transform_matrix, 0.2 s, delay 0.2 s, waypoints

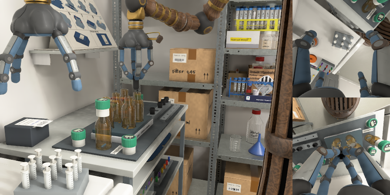R 495 -20 248, 0 -1 -100, 76 65 -1, 19, tips 0 -19 178, 19 0 178, -1 20 178, -20 0 178. L 476 452 291, 0 0 -100, -1 -100 0, 195, tips 0 110 179, 110 0 179, 0 -110 179, -110 0 179. Base. Camera -71 910 398, 48 -85 -22, -87 -49 1
right matrix: -0.653 0.758 -0.003 0.495 0.758 0.652 -0.009 -0.020 -0.005 -0.008 -1.000 0.248; gripper: 0.019; thumb: 0.000 -0.019 0.178; index: 0.019 0.000 0.178; middle: -0.001 0.020 0.178; ring: -0.020 0.000 0.178
left matrix: 1.000 -0.009 -0.002 0.476 -0.009 -1.000 0.000 0.452 -0.002 0.000 -1.000 0.291; gripper: 0.195; thumb: 0.000 0.110 0.179; index: 0.110 0.000 0.179; middle: 0.000 -0.110 0.179; ring: -0.110 0.000 0.179
base: 0.000 0.000 0.000

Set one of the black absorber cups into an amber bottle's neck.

right matrix: -0.687 0.726 0.000 0.494 0.726 0.687 0.000 0.035 0.000 0.000 -1.000 0.238; gripper: 0.004; thumb: 0.000 -0.011 0.174; index: 0.008 0.000 0.172; middle: 0.000 0.007 0.172; ring: -0.008 0.000 0.172
left matrix: 1.000 0.000 0.000 0.476 0.000 -1.000 0.000 0.451 0.000 0.000 -1.000 0.291
base: -0.001 0.000 0.000
